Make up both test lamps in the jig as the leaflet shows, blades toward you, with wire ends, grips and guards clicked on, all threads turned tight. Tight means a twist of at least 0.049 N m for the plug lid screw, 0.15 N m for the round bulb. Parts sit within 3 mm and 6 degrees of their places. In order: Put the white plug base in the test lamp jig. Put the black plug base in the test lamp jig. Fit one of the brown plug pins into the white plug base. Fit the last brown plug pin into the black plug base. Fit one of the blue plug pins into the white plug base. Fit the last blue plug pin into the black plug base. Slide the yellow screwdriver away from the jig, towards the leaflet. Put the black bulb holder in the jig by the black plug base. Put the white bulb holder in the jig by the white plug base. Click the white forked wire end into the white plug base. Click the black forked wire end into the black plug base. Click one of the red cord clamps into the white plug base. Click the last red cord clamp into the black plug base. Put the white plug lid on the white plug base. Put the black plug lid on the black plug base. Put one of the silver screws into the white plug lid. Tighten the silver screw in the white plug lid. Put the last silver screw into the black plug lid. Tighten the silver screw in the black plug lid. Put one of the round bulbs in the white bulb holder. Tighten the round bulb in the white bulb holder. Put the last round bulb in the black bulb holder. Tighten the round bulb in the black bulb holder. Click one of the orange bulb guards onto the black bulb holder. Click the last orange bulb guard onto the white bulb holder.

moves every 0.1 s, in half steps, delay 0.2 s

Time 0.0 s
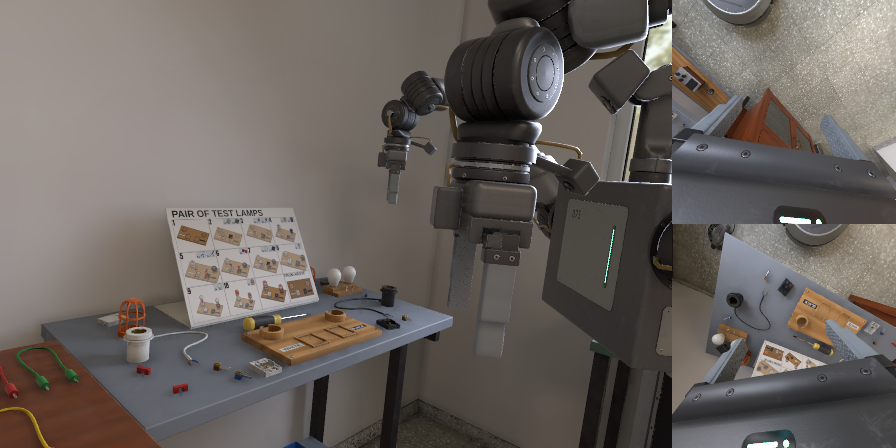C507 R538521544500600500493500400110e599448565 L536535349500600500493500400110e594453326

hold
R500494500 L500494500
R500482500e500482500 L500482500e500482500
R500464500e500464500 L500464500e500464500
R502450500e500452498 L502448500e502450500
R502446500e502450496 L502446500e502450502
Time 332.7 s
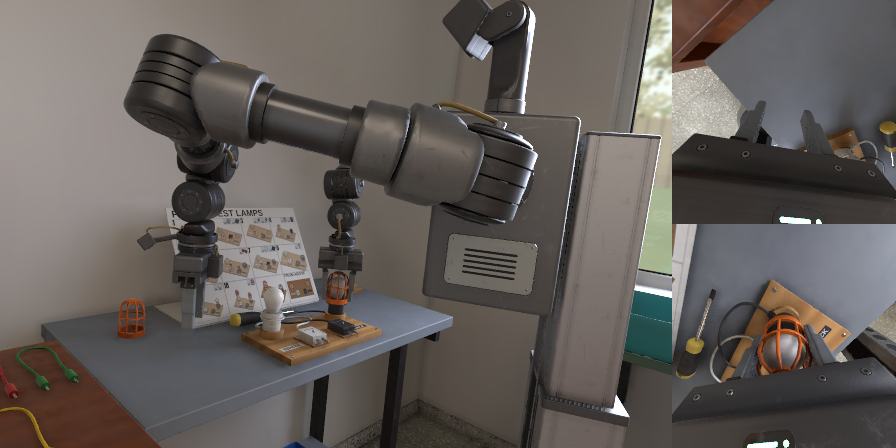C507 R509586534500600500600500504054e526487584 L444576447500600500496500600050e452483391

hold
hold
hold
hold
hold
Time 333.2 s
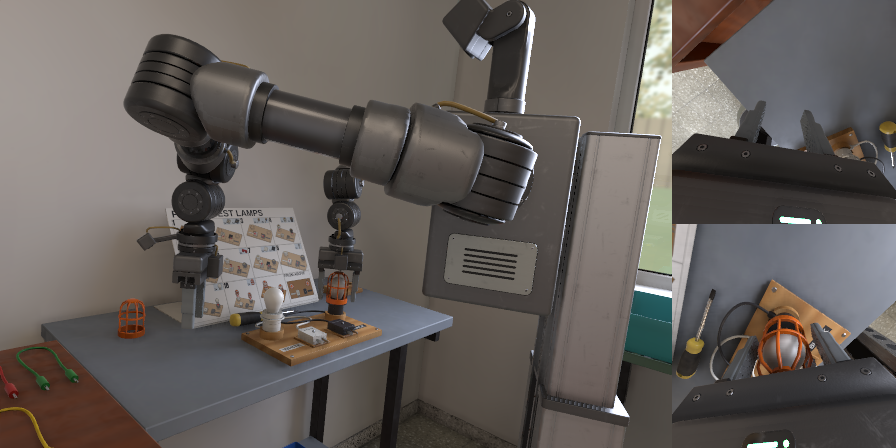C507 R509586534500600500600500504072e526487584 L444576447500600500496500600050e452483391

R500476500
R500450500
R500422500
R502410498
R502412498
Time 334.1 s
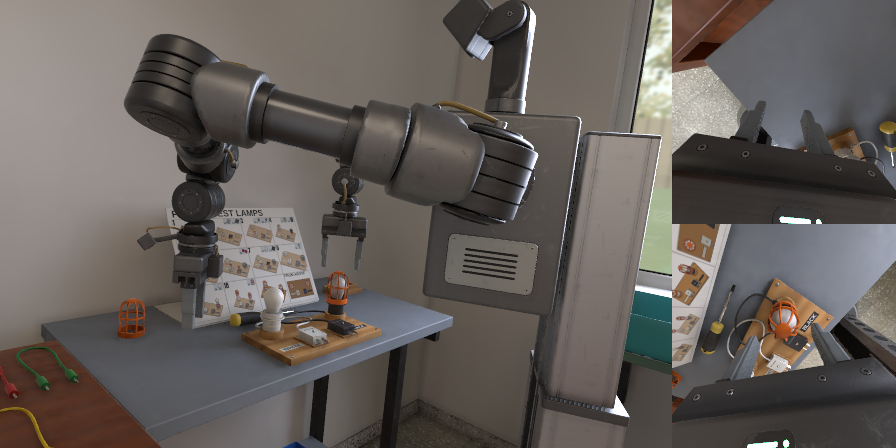C507 R509563534500600500600500504072e533471584 L444576447500600500496500600050e452483391

hold
hold
hold
B500500496
B500500486
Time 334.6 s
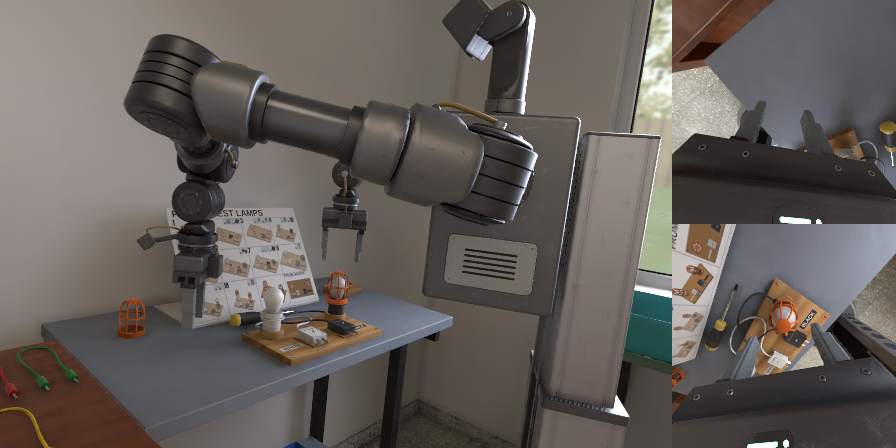C507 R509560534500600500600500504072e535467584 L444576447500600500496500600050e452483391

B500500471
L501498504 B500500457
R503502504 B500500444
B500500434
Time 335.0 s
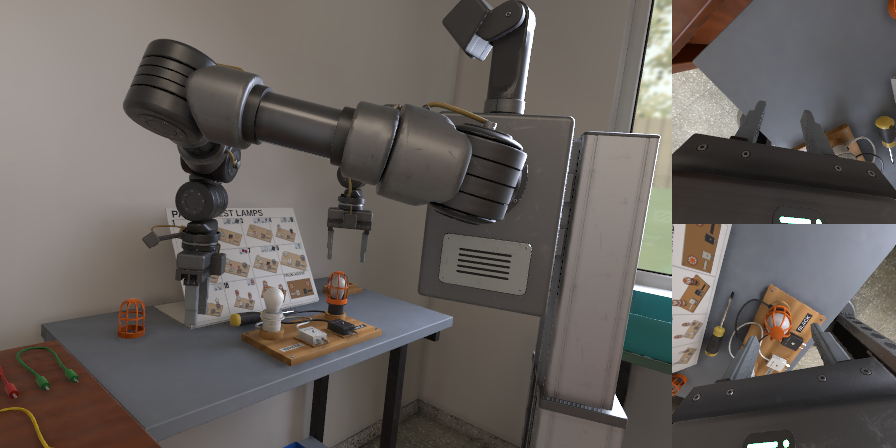C507 R514560538500600500600500499072e540468586 L444577454500600500501500600050e450483397

R504500502 L502500502 B500500429
B500500427
B500500427
B500500431
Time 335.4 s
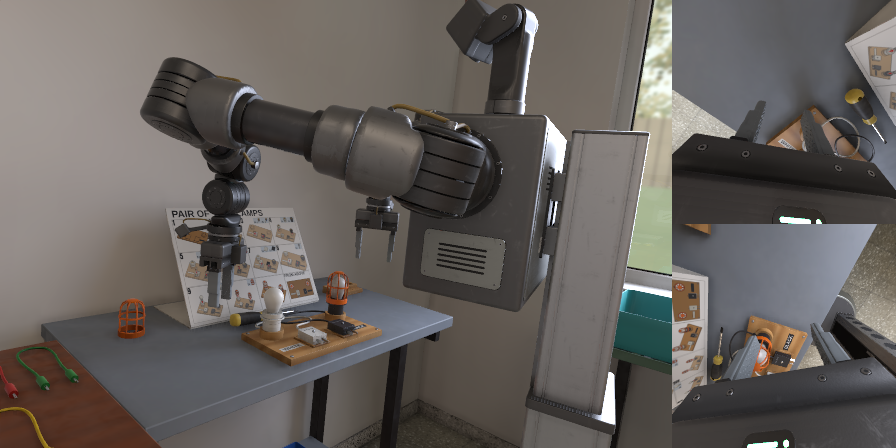C507 R534561550500600500598500479072e567468591 L449576482500600500521500598050e444483422

B500500438
B500500449
B500500461
B500500477
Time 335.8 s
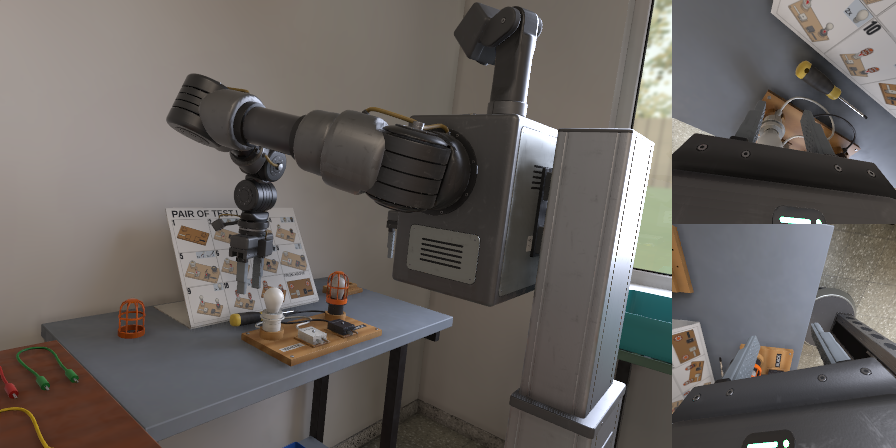C507 R556561557500600500592500461072e597468591 L459576507500600500539500592050e442483450

R496498498 L497500496
hold
R496500498
hold
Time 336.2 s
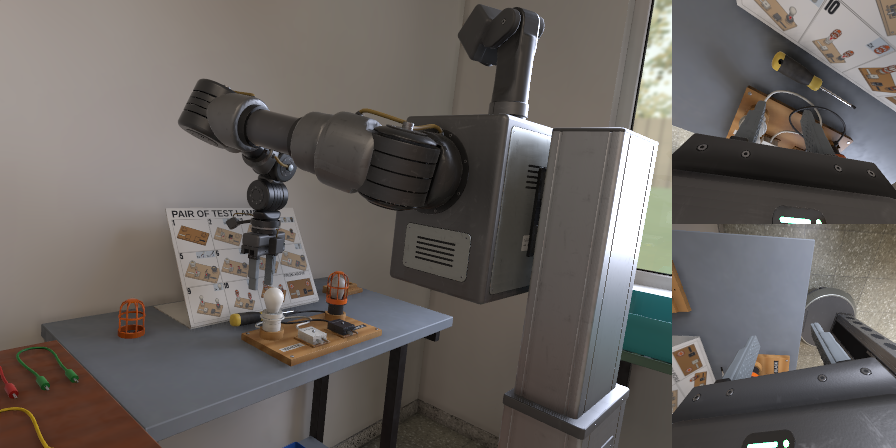C507 R562560558500600500589500455072e609468590 L463576514500600500545500589050e443483461

hold
hold
hold
hold
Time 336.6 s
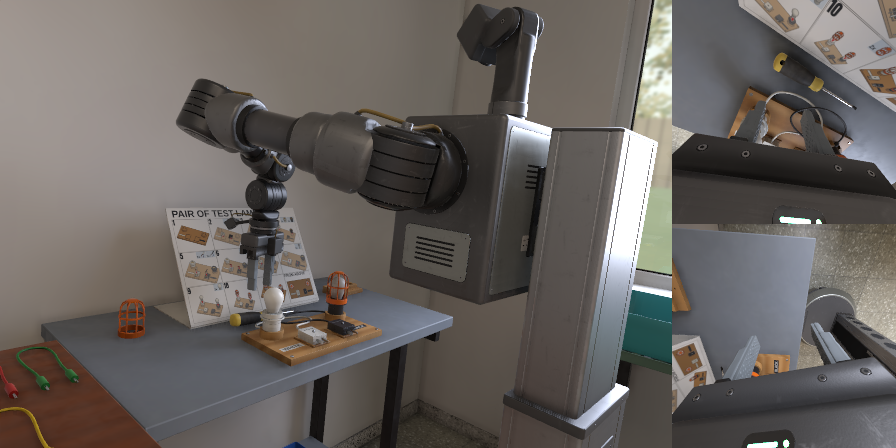C507 R562561558500600500590500455072e608468590 L462576513500600500544500590050e443483461

L473500489500502500526
L444498479500506500500
L415498469500510500500
L398498463500512500500
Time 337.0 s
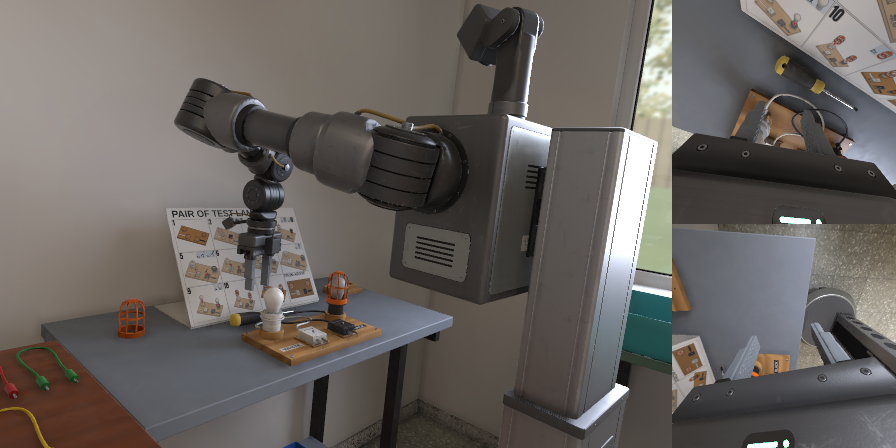C507 R562561558500600500590500455072e608468590 L459576512500600500545500589050e443483460

L388498458500512500500
L388496458500512500500
L388496460500512500500
L388496460500514500500e490492468
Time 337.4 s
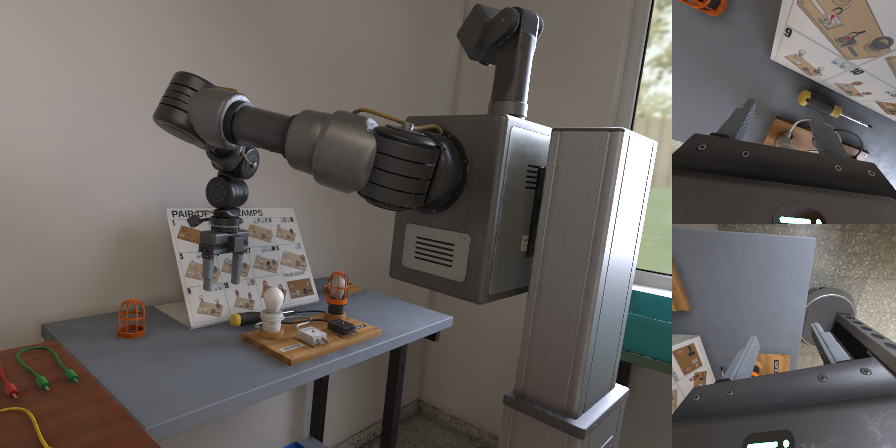C507 R562561558500600500590500455072e608468590 L439576505500600500552500585076e437483450

L390496460500514502500
L390498458500514502500
L398502463500512500500
L409510467500512500500e496526501
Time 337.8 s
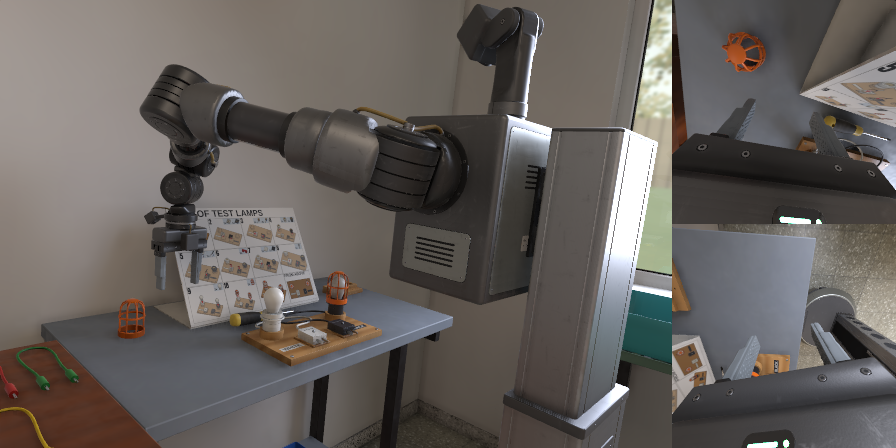C507 R562561558500600500590500455072e608468590 L416575496500600500560500580076e435482443

L429518475500514502500e497532508
L452524482500514502500e497532506
L475524491500510502500e498528504
L490518497500508500500
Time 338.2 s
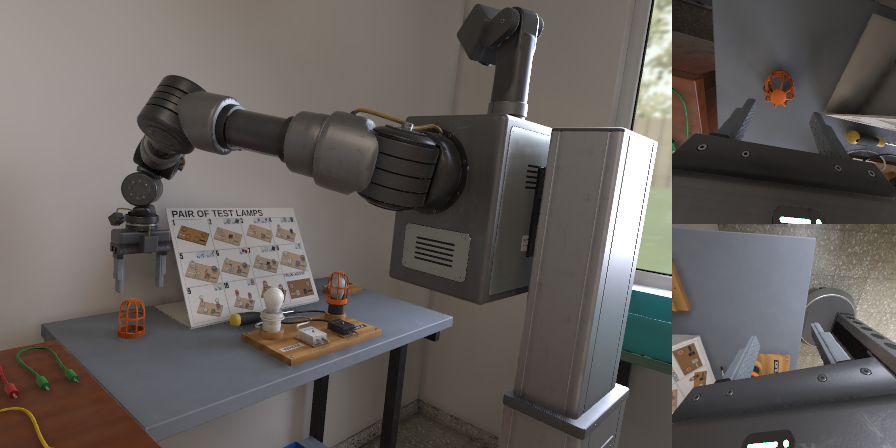C507 R562561558500600500590500455072e608468590 L400578490500600500567500574076e434486443

L500512500
L502508500
hold
hold
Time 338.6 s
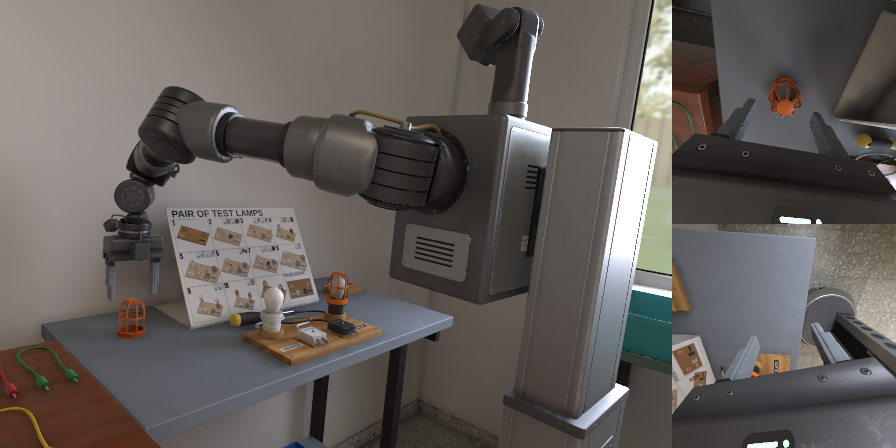C507 R562561558500600500590500455072e608468590 L398581489501600500571500570076e434491444

hold
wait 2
L498518502500498500500
L498540504500496502500
L498558502
